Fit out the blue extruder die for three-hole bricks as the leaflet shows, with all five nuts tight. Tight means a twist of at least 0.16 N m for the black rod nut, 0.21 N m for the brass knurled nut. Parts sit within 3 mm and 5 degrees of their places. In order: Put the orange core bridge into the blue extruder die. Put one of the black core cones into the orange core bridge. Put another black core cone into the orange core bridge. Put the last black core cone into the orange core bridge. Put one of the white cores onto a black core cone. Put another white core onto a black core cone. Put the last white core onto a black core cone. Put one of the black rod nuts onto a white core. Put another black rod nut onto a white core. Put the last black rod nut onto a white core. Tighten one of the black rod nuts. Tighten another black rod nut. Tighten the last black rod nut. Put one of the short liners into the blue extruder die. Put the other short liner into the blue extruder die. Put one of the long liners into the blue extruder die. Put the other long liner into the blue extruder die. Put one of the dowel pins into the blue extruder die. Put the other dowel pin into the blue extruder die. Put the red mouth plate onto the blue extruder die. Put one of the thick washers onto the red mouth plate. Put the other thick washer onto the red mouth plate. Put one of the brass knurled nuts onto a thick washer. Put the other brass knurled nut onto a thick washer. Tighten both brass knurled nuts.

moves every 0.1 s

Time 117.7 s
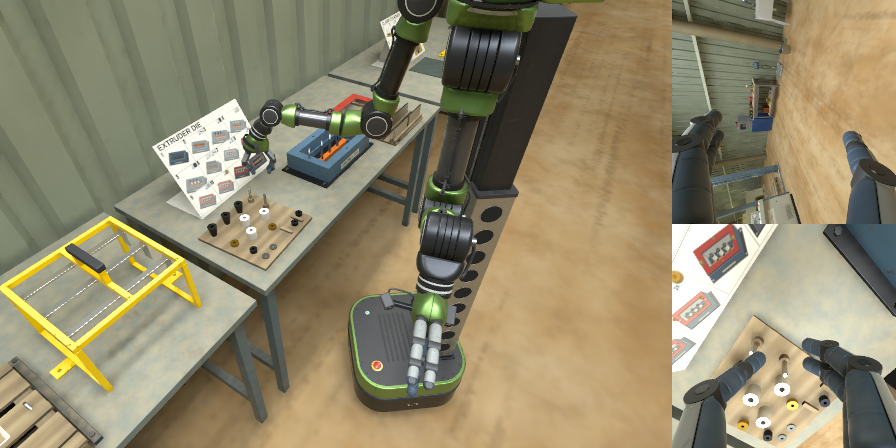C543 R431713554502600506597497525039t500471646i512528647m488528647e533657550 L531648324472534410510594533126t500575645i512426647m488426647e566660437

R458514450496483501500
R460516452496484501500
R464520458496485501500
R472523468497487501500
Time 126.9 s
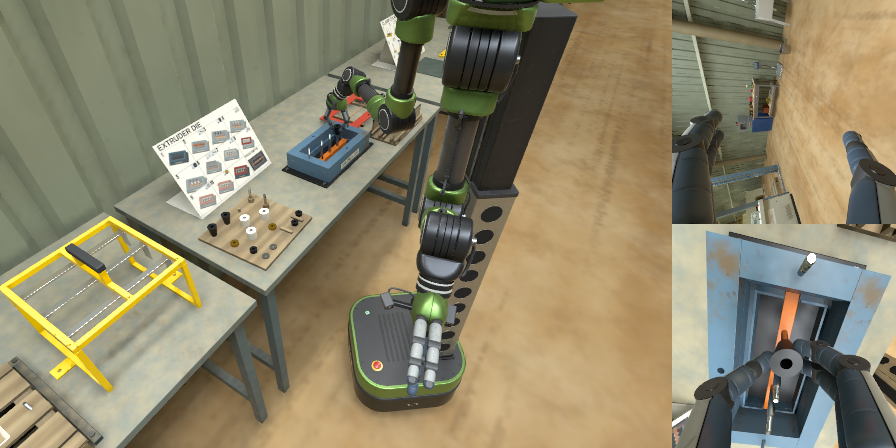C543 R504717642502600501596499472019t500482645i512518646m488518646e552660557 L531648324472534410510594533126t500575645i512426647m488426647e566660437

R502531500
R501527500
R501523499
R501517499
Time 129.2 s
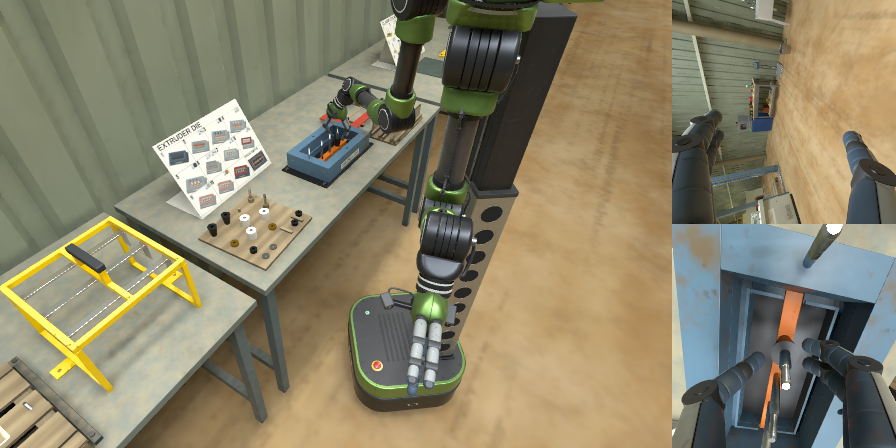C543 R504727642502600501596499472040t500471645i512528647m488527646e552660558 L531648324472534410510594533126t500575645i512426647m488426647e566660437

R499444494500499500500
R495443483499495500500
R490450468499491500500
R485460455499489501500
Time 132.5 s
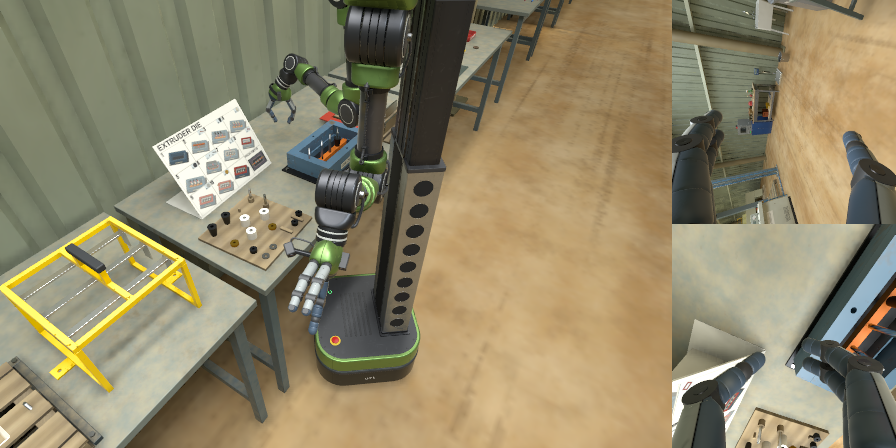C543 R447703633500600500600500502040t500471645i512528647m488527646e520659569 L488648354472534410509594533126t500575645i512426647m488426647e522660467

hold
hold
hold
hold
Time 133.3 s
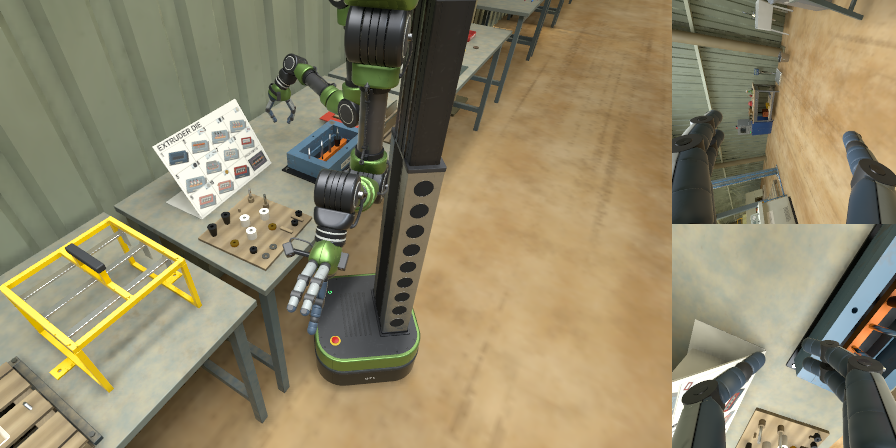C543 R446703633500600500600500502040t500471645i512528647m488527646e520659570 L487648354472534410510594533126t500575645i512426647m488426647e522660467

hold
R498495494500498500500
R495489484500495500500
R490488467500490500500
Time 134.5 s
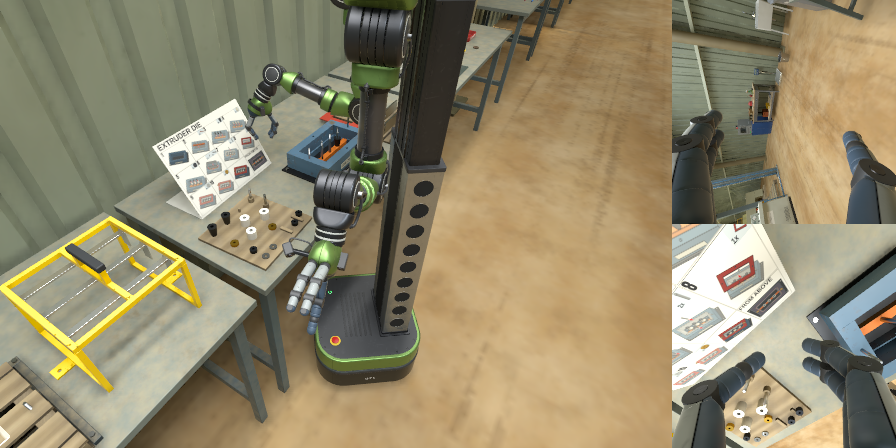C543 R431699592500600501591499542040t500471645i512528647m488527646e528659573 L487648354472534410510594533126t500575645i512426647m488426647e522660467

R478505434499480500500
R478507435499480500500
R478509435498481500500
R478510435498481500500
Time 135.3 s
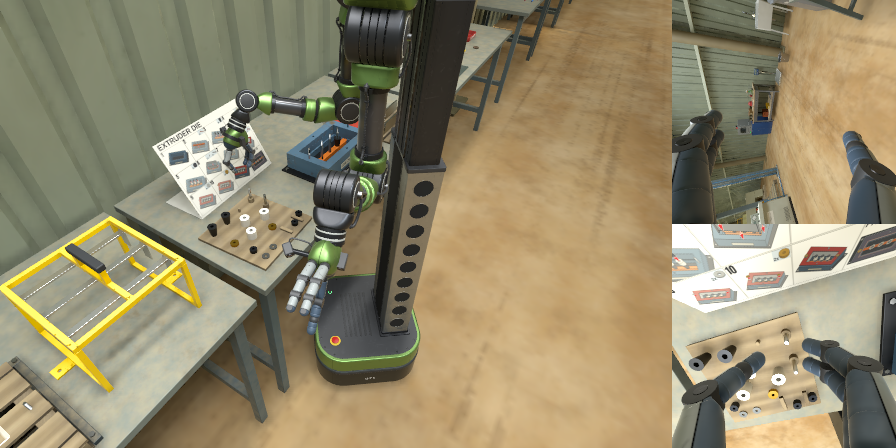C543 R415706549500600501563499577040t500471645i512528647m488527646e511660578 L487648354472534410510594533126t500575645i512426647m488426647e522660467

R479518437499481500500
R479521438499481500500
R480524440499481500500
R483529449498482500500
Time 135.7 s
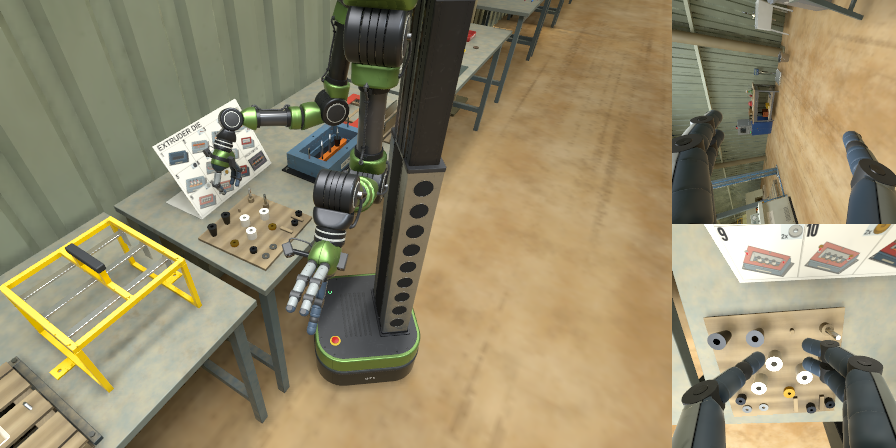C543 R408713528500600501545499589040t500471645i512528647m488527646e497659573 L487648354472534410510594533126t500575645i512426647m488426647e522660467

R488533462498484500500
R493533478499487501500
R497529491499491501500
R500519498
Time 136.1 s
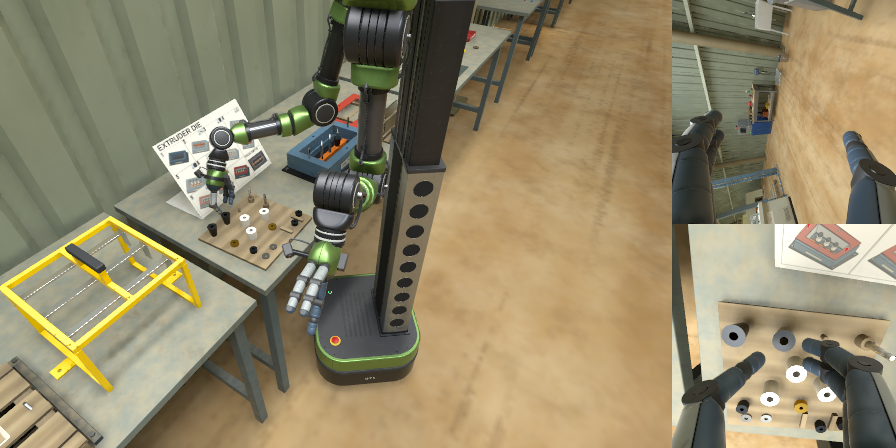C543 R404724518500600501529499596040t500471645i512528647m488527646e488657568 L487649354472534410510594533126t500575645i512426647m488426647e522660467

hold
hold
hold
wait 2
R501500501500499500500
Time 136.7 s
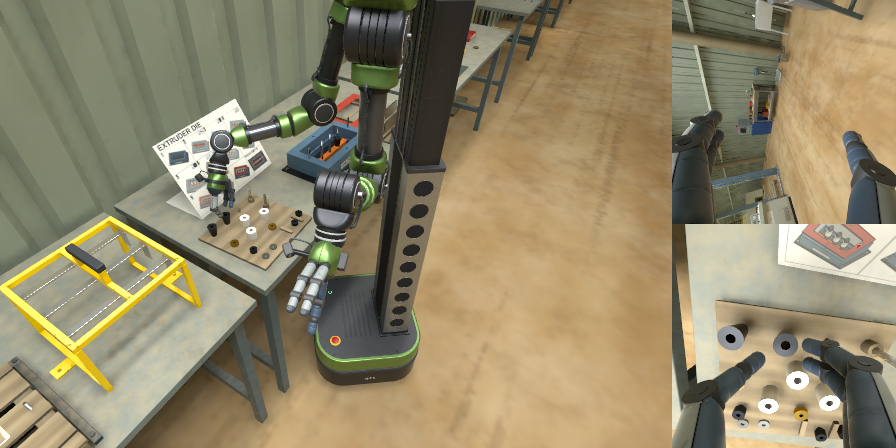C543 R404727517500600500528500596040t500471645i512528647m488527646e488656568 L487648354472534410510594533126t500575645i512426647m488426647e522660467

R501500502
hold
hold
hold
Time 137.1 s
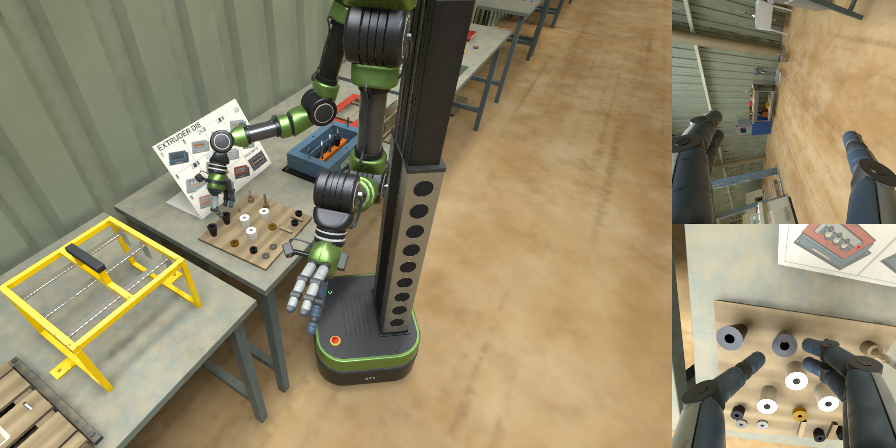C543 R404727518500600500527500596040t500471645i512528647m488527646e488656568 L487648354472534410510594533126t500575645i512426647m488426647e522660467

R500509501
R499519502
R499524502
R500523501
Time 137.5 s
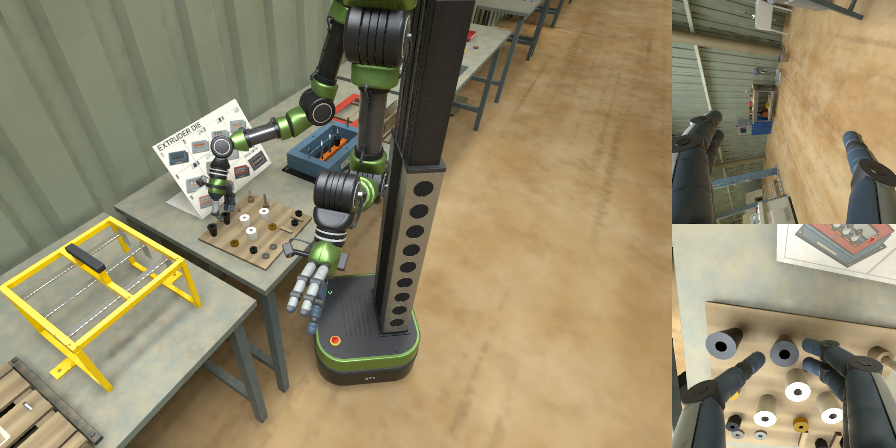C543 R404733518500600500527500596040t500471645i512528647m488527646e486656568 L487648354472534410510594533126t500575645i512426647m488426647e522660467

R500515501500501500500
hold
hold
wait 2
Rt500507500i500491500m500492500
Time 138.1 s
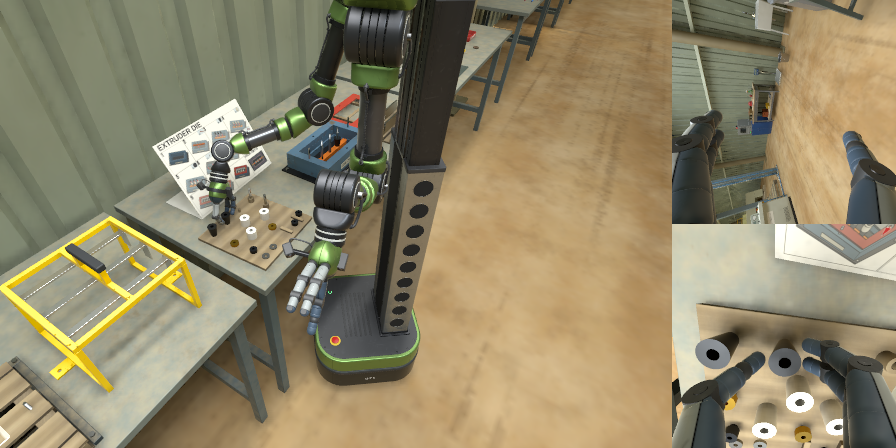C543 R404736518500600500528500596040t500471645i512528647m488527646e485656567 L487648354472534410510594533126t500575645i512426647m488426647e522660467

Rt500511500i500488500m500488500
Rt500511500
Rt500504501m500495500
Rt500501499i500498499m500499499
Rt500506497i500494497m500496498
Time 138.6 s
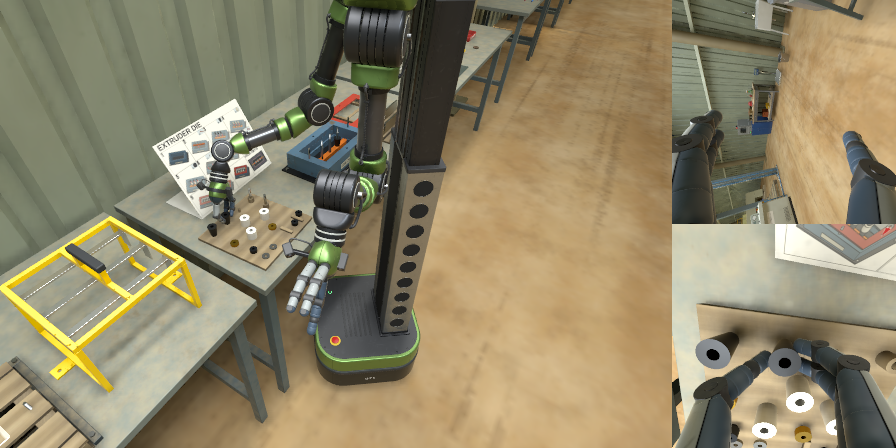C543 R404736518500600500528500596022t500479646i512519647m488518647e485656567 L487648354472534410510594533126t500575645i512426647m488426647e522660467

Rt500511495i500491496m500492497
Rt500512495i500490496m500492497
Rt500511496i500490497m500491497
hold
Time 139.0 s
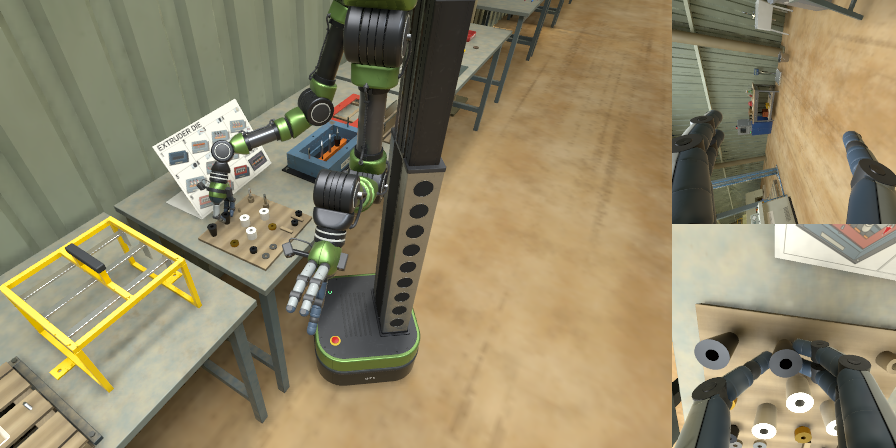C543 R404736518500600500528500596019t500481644i512518646m488517646e485656567 L487648354472534410510594533126t500575645i512426647m488426647e522660467

Rt500510497
hold
hold
R501487501
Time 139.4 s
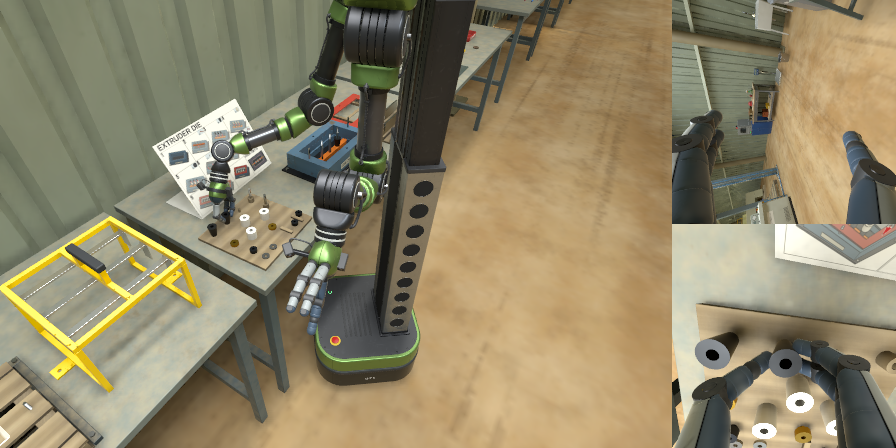C543 R404736518500600500528500596019t500481644i512518646m488517646e485656567 L487648354472534410510594533126t500575645i512426647m488426647e522660467

R501473502499502500500
R504456507499508500500
R508446515500515500500
R516444527500520500500
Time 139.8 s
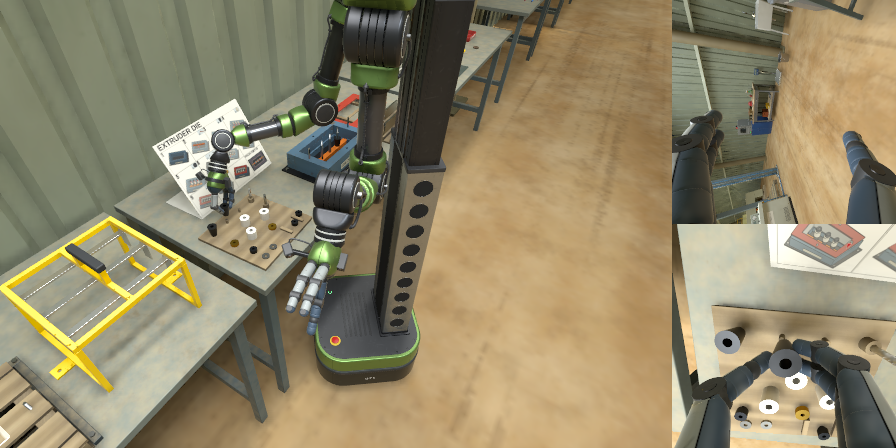C543 R405724520500600500535500594019t500481644i512517646m488517646e490657569 L487648354472534410510594533126t500575645i512426647m488426647e522660467

R523449538500522500500
R529459549500523500500
R532467555501523499500
R533472558501523499500
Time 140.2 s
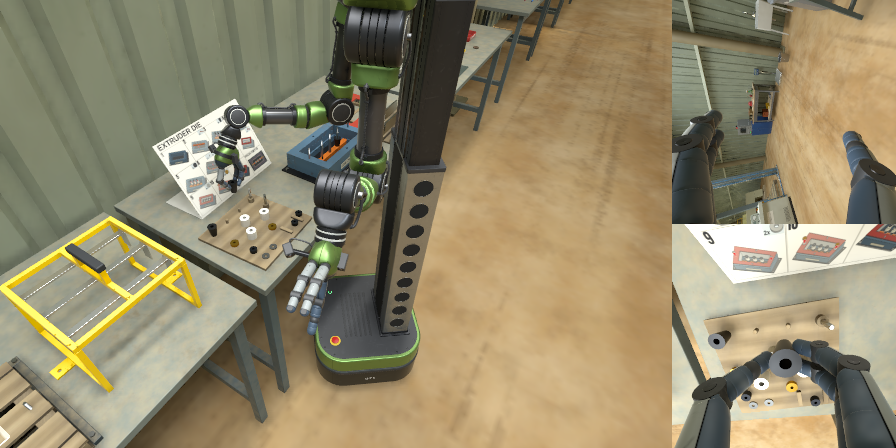C543 R413709534500600499558501582019t500481644i512517646m488517646e505660576 L487648354472534410510594533126t500575645i512426647m488426647e522660467

R534475559501523499500
R534476559500523500500
R535476560501523500500
R534477561501523500500
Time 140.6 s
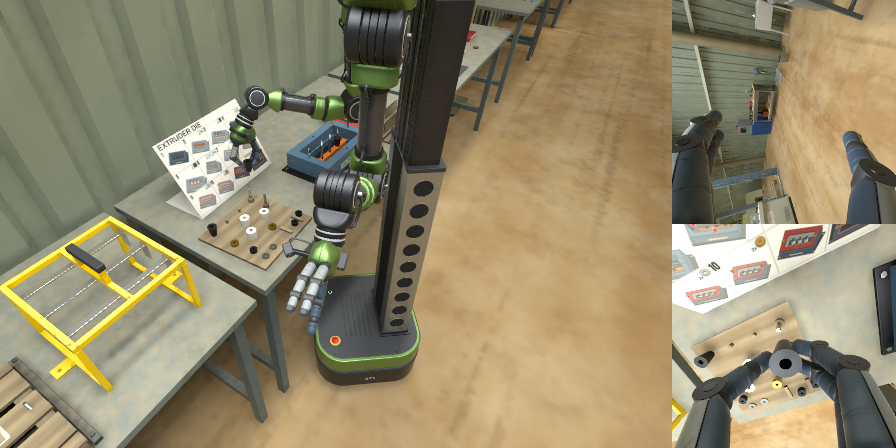C543 R424700553500600499577501563019t500481644i512517646m488517646e522660580 L487648354472534410510594533126t500575645i512426647m488426647e522660467

R532479562501523499500
R529483563501523499500
R526486565501523500500
R522490568501523500500
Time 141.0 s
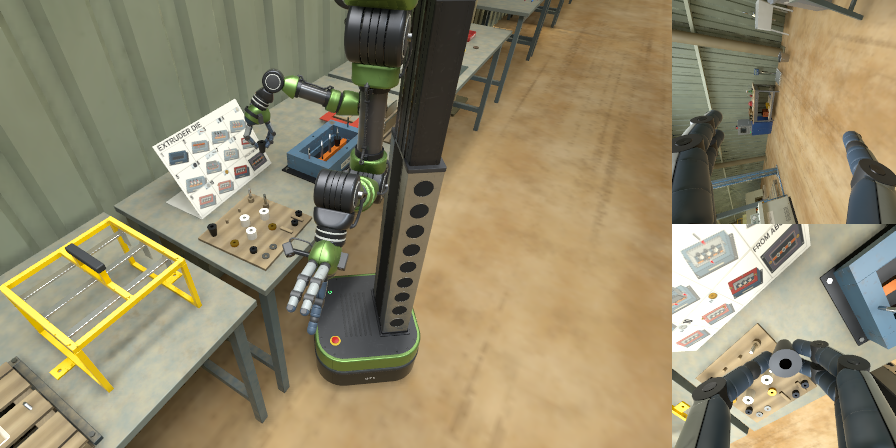C543 R435694574500600499591500541019t500481644i512517646m488517646e535657577 L487648354472534410510594533126t500575645i512426647m488426647e522660467

R519493569501523500500
R518496570501523499500
R519499570501524499500
R523500569501523499500
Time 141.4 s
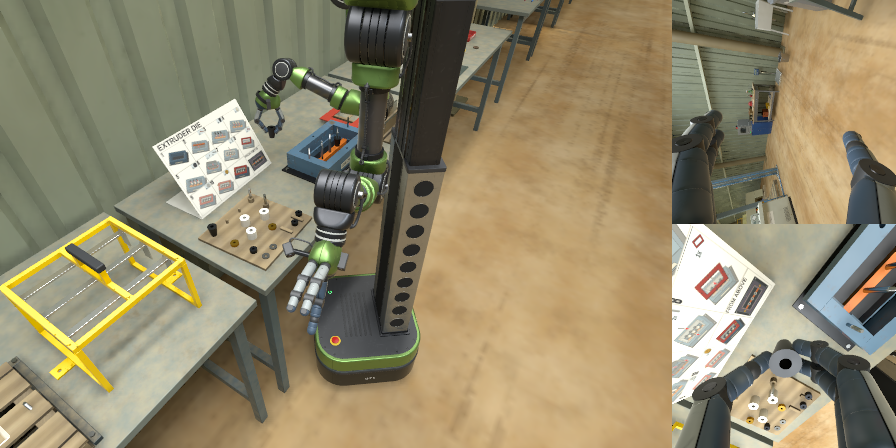C543 R440692594500600499598500518019t500481644i512517646m488517646e536657568 L487648354472534410510594533126t500575645i512426647m488426647e522660467

R528501567501523500500
R534501565501523500500
R539501562501523500500
R544502558502523499500
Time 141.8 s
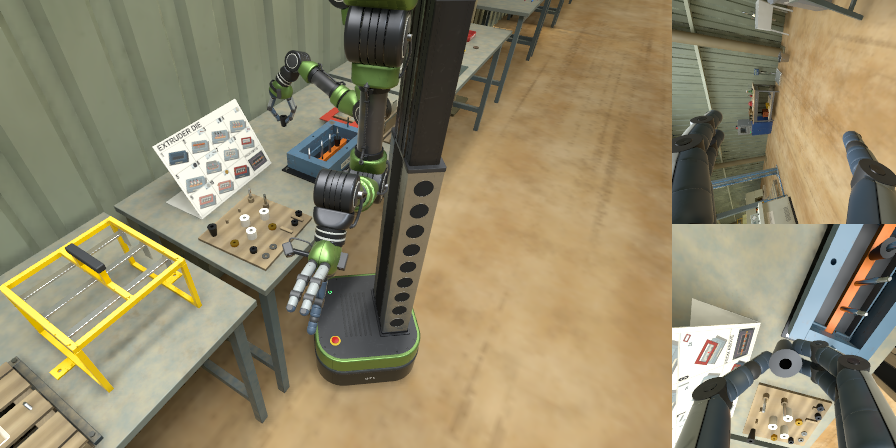C543 R450692616499600498600500491019t500481644i512517646m488517646e531656560 L487648354472534410510594533126t500575645i512426647m488426647e522660467

R550503552501523499500
R557507541501523499500
R563510529501523499500
R566514512501523499500
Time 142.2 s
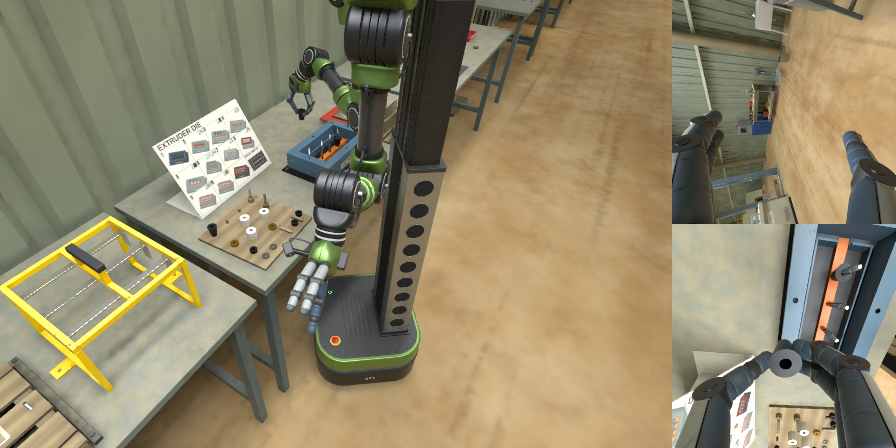C543 R469694633499600499592500462019t500481644i512517646m488517646e526655552 L487648354472534410510594533126t500575645i512426647m488426647e522660467

R567517499501523499500
R563520491501522499500
R555522489501520499500
R538525491501516499500
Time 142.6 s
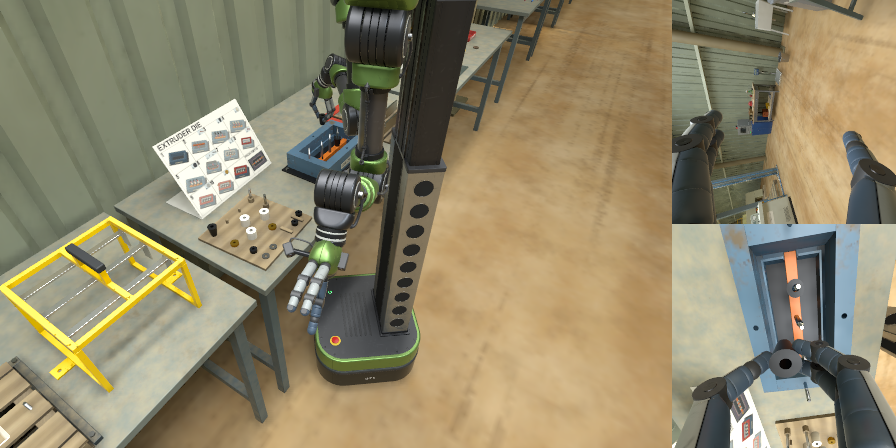C543 R490700631499600500580501440019t500481644i512517646m488517646e519650536 L487648354472534410510594533126t500575645i512426647m488426647e522660467

R521526495500511499500
R509520499500507499500
R504511501
hold
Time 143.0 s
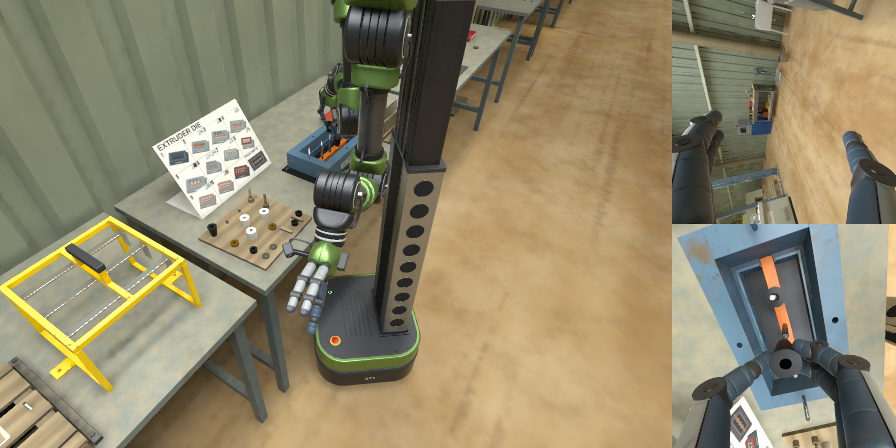C543 R495707630500600500573500432019t500481644i512517646m488517646e516648532 L487648354472534410510594533126t500575645i512426647m488426647e522660467

hold
hold
hold
hold
hold
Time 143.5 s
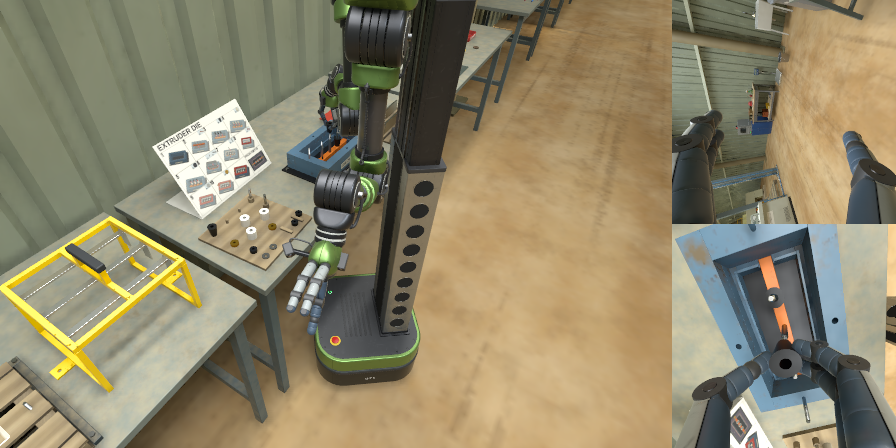C543 R496707629500600500573500431019t500481644i512517646m488517646e516648532 L487648354472534410510594533126t500575645i512426647m488426647e522660467

R501505501499500499500
R501512501498500498500
R501521501
R501527501
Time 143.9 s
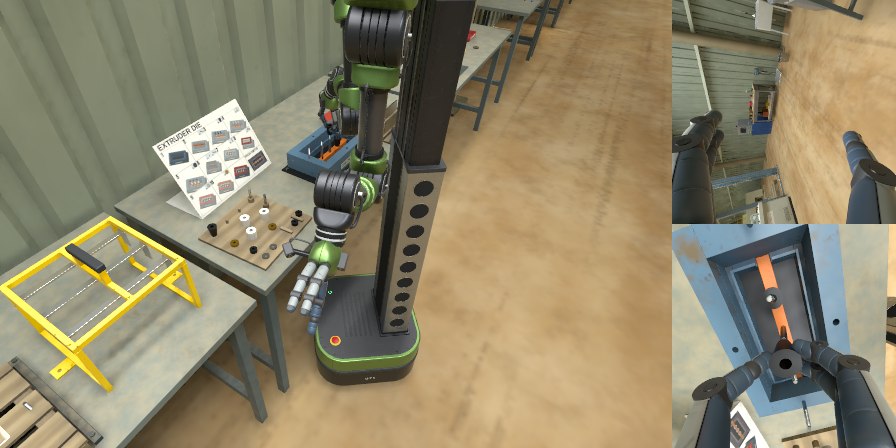C543 R496710630502600499573498431019t500481644i512517646m488517646e516648533 L487648354472534410510594533126t500575645i512426647m488426647e522660467

R501531501
R501533500
R501533500
R501532500
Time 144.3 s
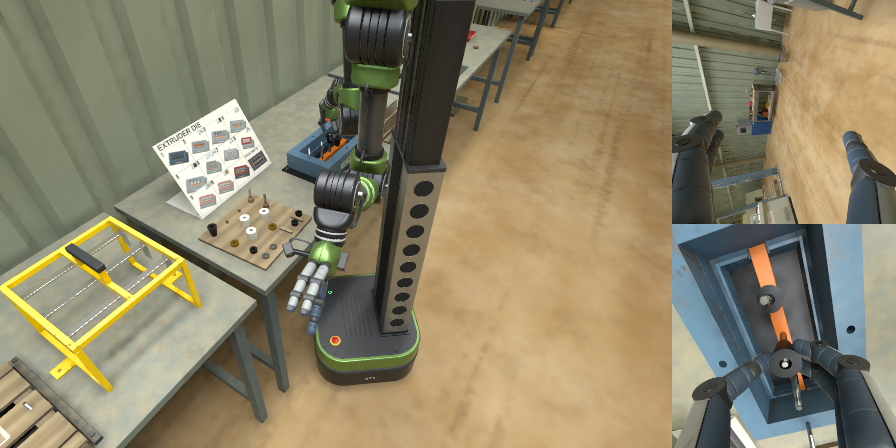C543 R496721629502600498573497431019t500481644i512517646m488517646e516649534 L487648354472534410510594533126t500575645i512426647m488426647e522660467

R501528501
R501524500
R501518501
R501513500
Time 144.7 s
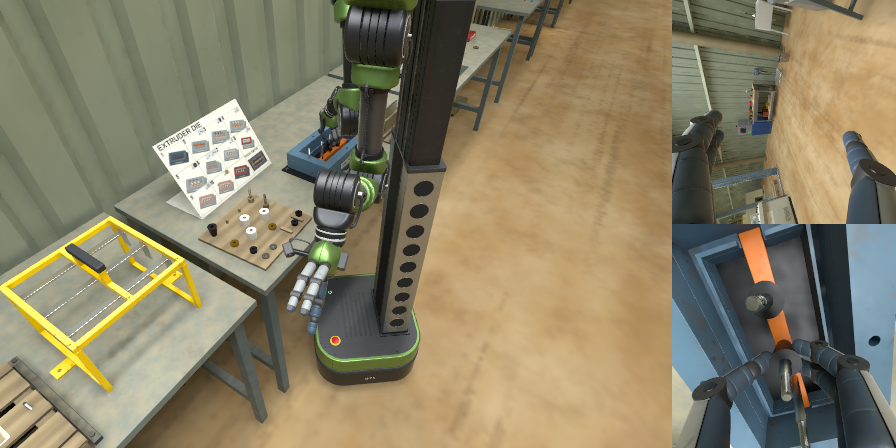C543 R496730630502600498573497431019t500481644i512517646m488517646e516650536 L487648354472534410510594533126t500575645i512426647m488426647e522660467

R500508500
hold
hold
hold
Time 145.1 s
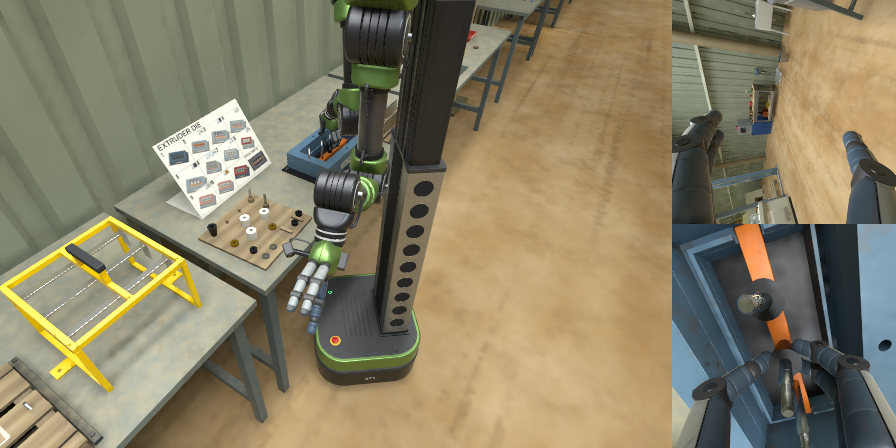C543 R496732629502600498573498431019t500481644i512517646m488517646e516650537 L487648354472534410510594533126t500575645i512426647m488426647e522660467

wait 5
Rt500505499i500495499m500496499
Rt500501500i500499500m500499500
Rt500499500i500501500m500502500
Rt500497500i500503500m500503500
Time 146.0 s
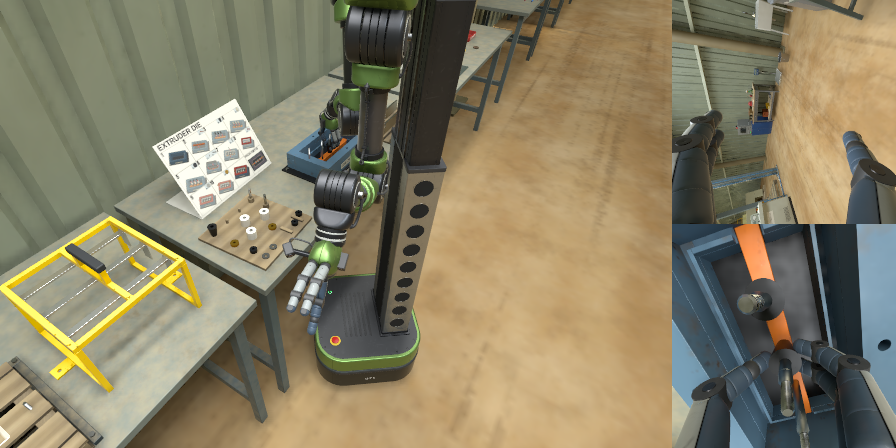C543 R496732629502600498573498431022t500479645i512519647m488518646e516650537 L487648354472534410510594533126t500575645i512426647m488426647e522660467

Rt500496500i500504500m500504500
Rt500492500i500509500m500509500
Rt500494500
hold
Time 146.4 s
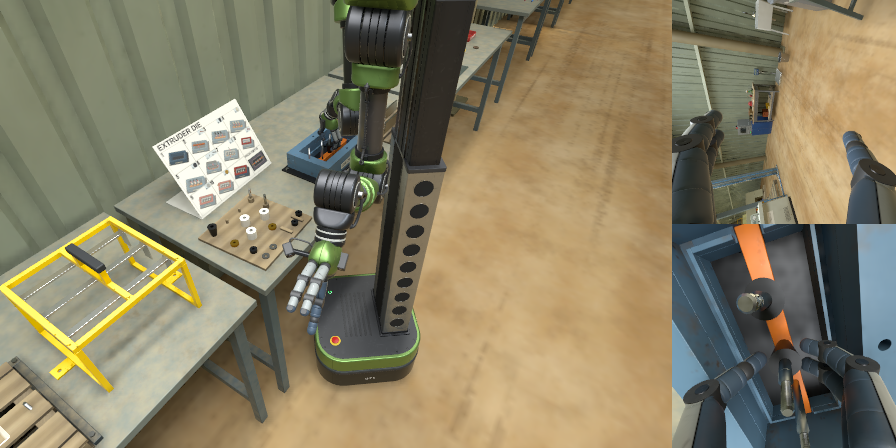C543 R496732629502600498573498431037t500472645i512526647m488526646e516650537 L487648354472534410510594533126t500575645i512426647m488426647e522660467

hold
Rt500499501
R501494501
R501483501
R501467501
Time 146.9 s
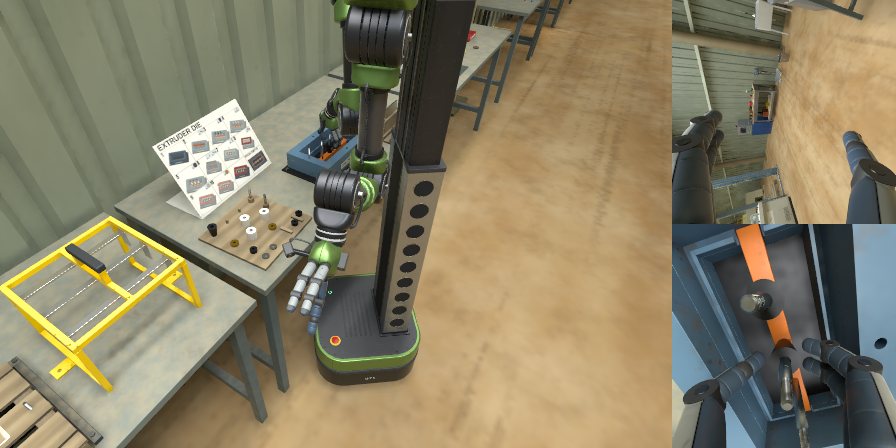C543 R496730630502600499573498431040t500471646i512528647m488528646e516650536 L487648354472534410510594533126t500575645i512426647m488426647e522660467

R500451500
R490447503500496500500
R473455507500490500500
R455468512499485500500
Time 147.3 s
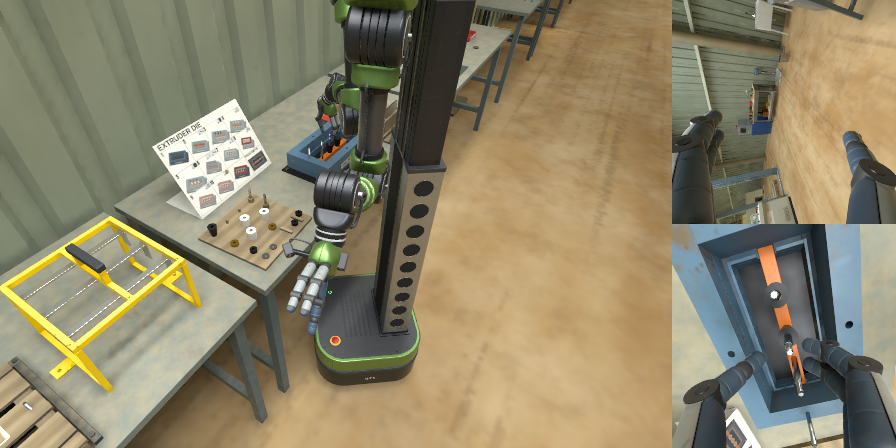C543 R494716630502600499574498433040t500471646i512528647m488528646e519649535 L487648354472534410510594533126t500575645i512426647m488426647e522660467

R443480516499481500500
R436487516499480500500
R433492514499479501500
R431493508499479501500
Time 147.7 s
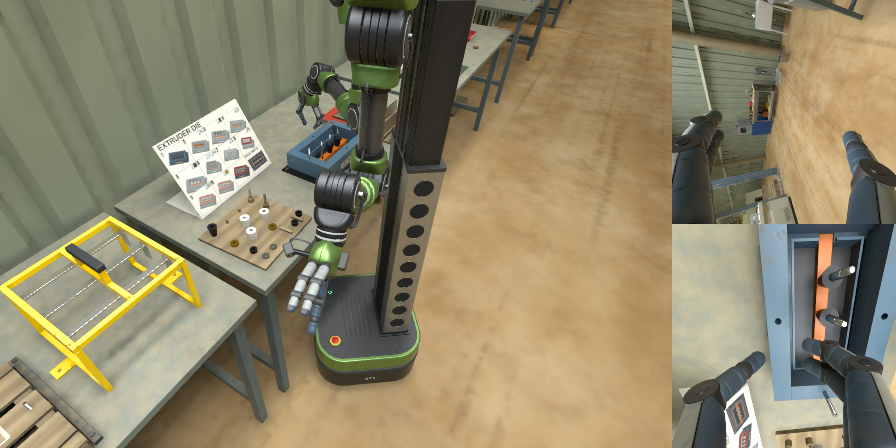C543 R473708635503600499588497453040t500471646i512528647m488528646e526655551 L487648354472534410510594533126t500575645i512426647m488426647e522660467

R431494500500479501500
R434495487500478501500
R439496474499478501500
R447497461499478501500
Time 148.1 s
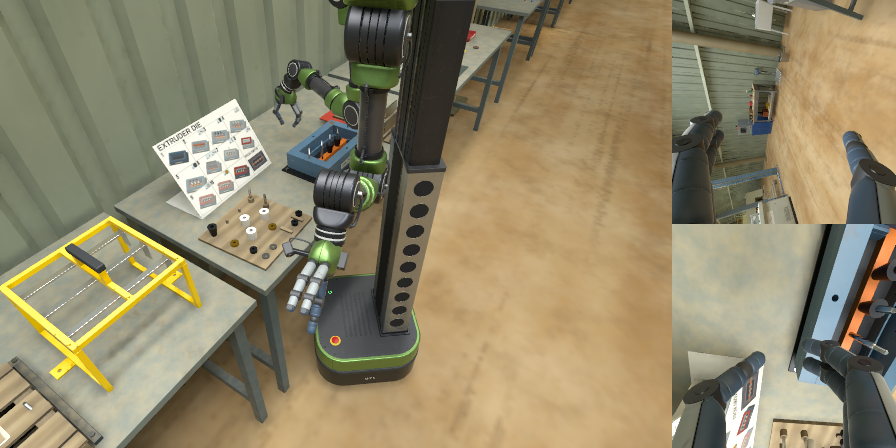C543 R450707633503600500597497476040t500471646i512528647m488528646e523659566 L487648354472534410510594533126t500575645i512426647m488426647e522660467

R454498451499479502500
R462499443499479502500
R469500438499479502500
R475500435499479501500
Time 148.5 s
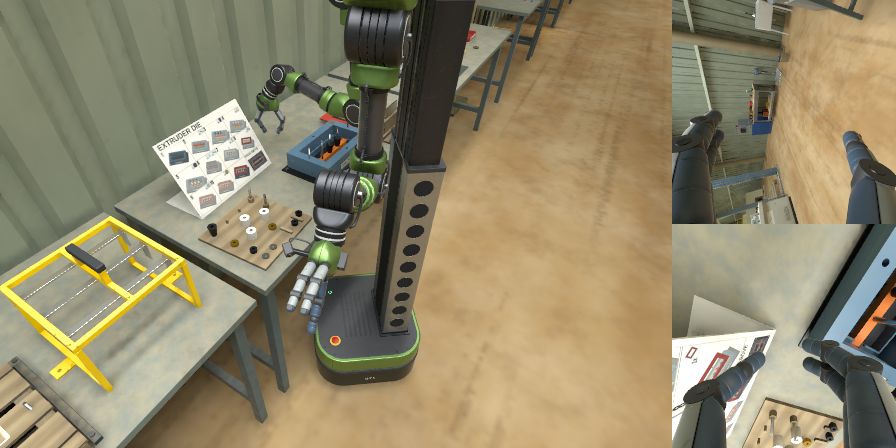C543 R435706616503600500600497501040t500471646i512528647m488528646e524659571 L487648354472534410510594533126t500575645i512426647m488426647e522660467

R480501434499479501500
R485501433499479501500
R490501432499478501500
R493500431499478501500
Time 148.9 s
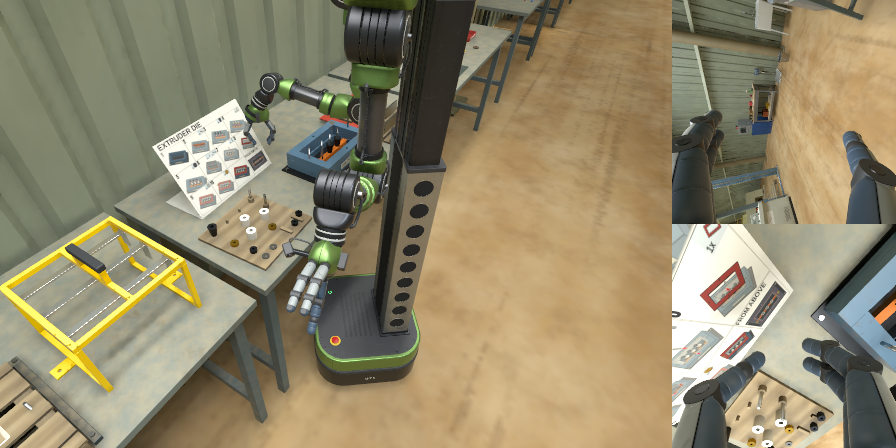C543 R429706593502600501597498525040t500471646i512528647m488528646e527659574 L487648354472534410510594533126t500575645i512426647m488426647e522660467

R494500430498478501500
R493502431498479501500
R491503431498479500500
R488505432499479500500
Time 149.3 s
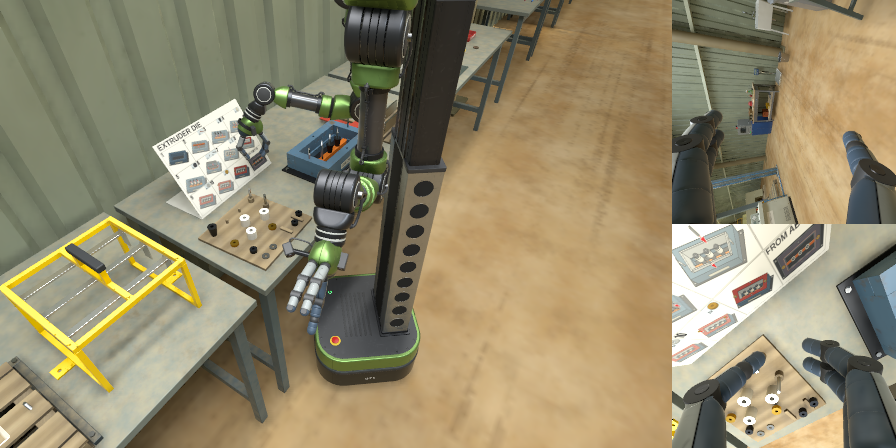C543 R426706573501600501589498546040t500471646i512528647m488528646e526659578 L487648354472534410510594533126t500575645i512426647m488426647e522660467

R484507433499479500500
R480508435499479501500
R476509436498478501500
R474510437498478500500
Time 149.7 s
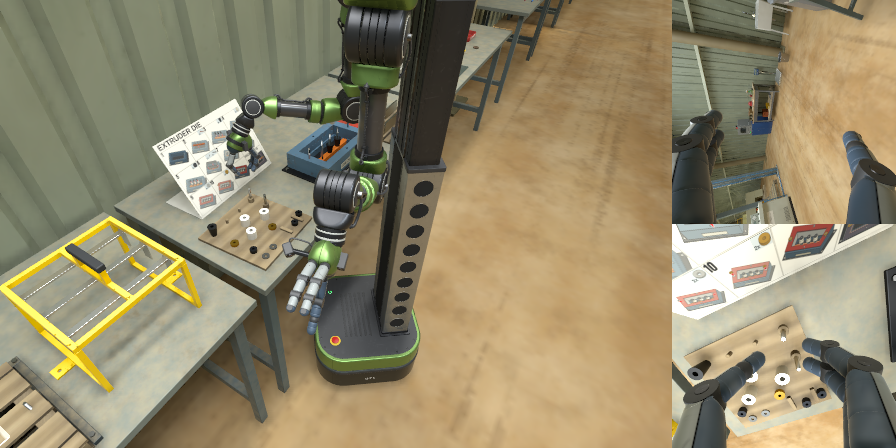C543 R420709550501600501575498566040t500471646i512528647m488528646e514660579 L487648354472534410510594533126t500575645i512426647m488426647e522660467

R471511438498478500500
R470512439499479500500
R469512440499479501500
R470513440499479501500
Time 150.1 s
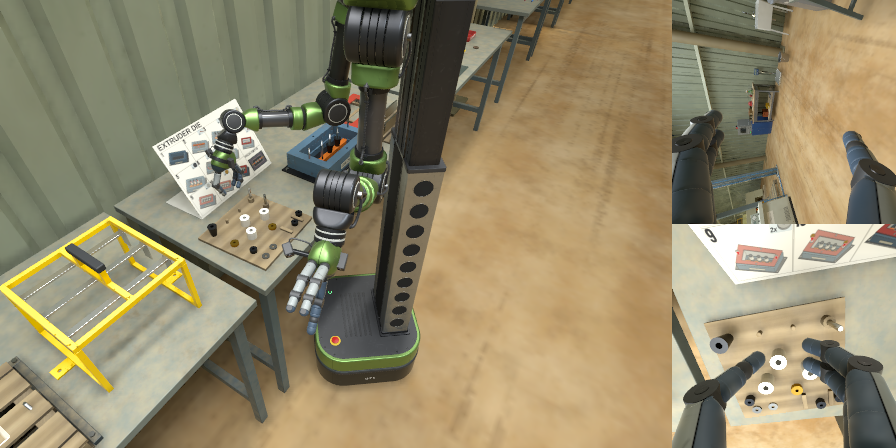C543 R408713527501600501554498584040t500471646i512528647m488528646e497659573 L487648354472534410510594533126t500575645i512426647m488426647e522660467

R470514440499479501500
R472517444499480501500
R475521452499481501500
R482524465499484500500
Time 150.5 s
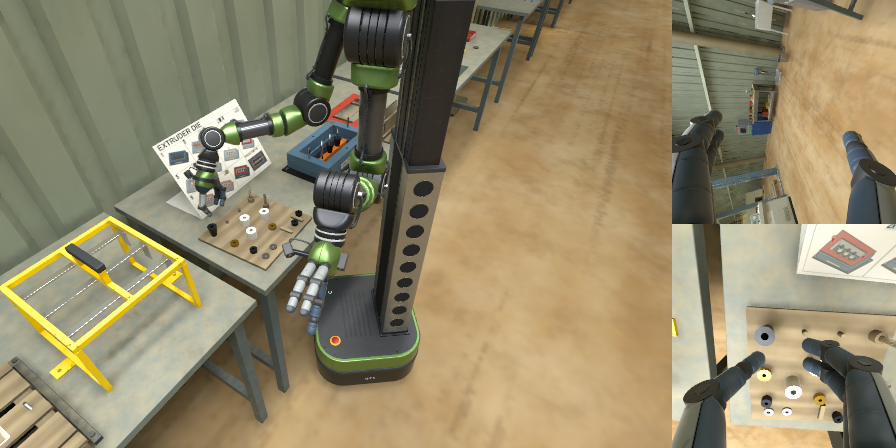C543 R398719507501600501532499595040t500471646i512528647m488528646e480653562 L487648354472534410510594533126t500575645i512426647m488426647e522660467

R490526481498488500500
R497522493498492500500
R500514500499496501500
hold
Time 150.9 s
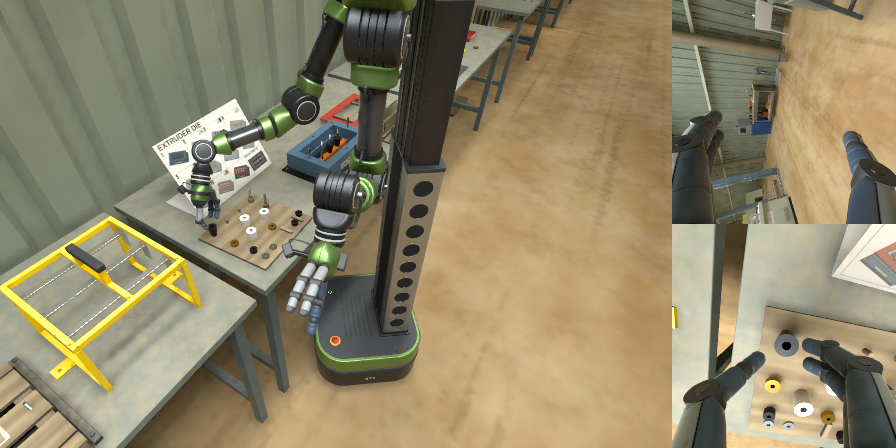C543 R395726502501600500521500598040t500471646i512528647m488528646e473649558 L487649354472534410510594533126t500575645i512426647m488426647e522660467

hold
hold
hold
R501509502
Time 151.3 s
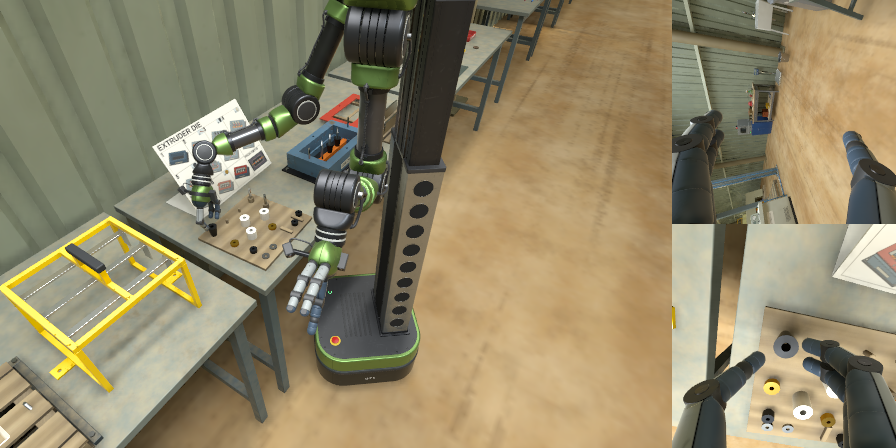C543 R395727502500600500521500598040t500471646i512528647m488528646e473649558 L487648354472534410510594533126t500575645i512426647m488426647e522660467

R501519503
R501524503
R501522502
R501515501
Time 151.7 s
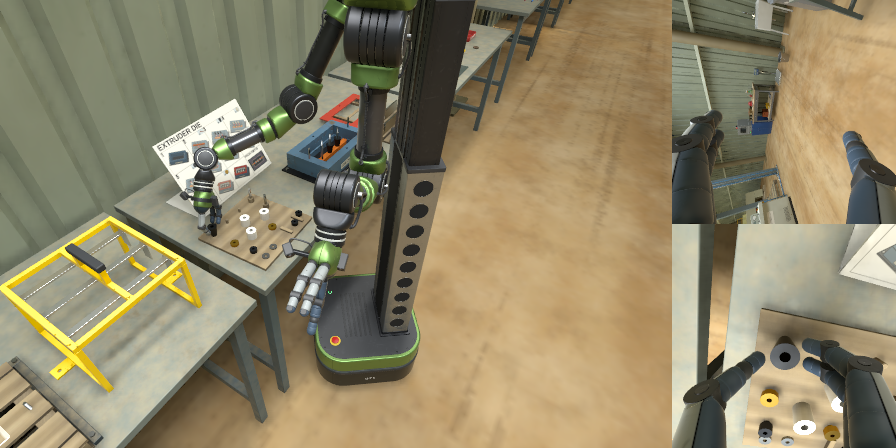C543 R395734503500600500521500598040t500471646i512528647m488528646e471648557 L487648354472534410510594533126t500575645i512426647m488426647e522660467

hold
hold
hold
hold
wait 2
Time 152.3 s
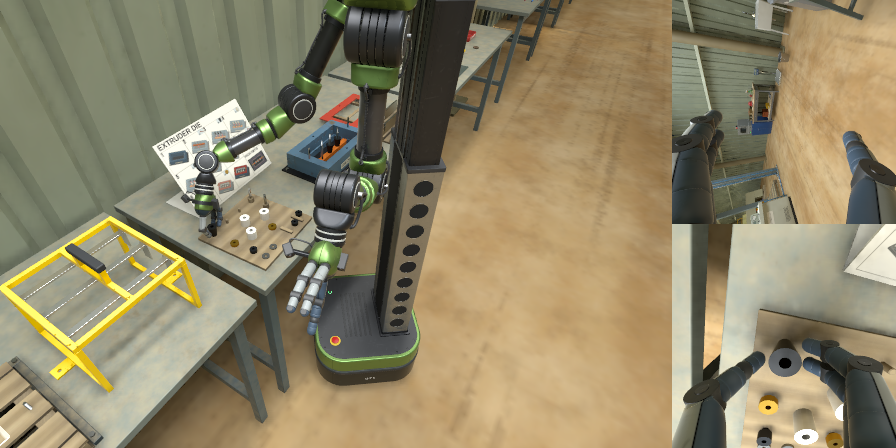C543 R395736503500600500521500598040t500471646i512528647m488528646e470648557 L487648354472534410510594533126t500575645i512426647m488426647e522660467

R501498501
hold
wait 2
Rt500505500i500496500m500496500
Rt500513500i500488500m500489500
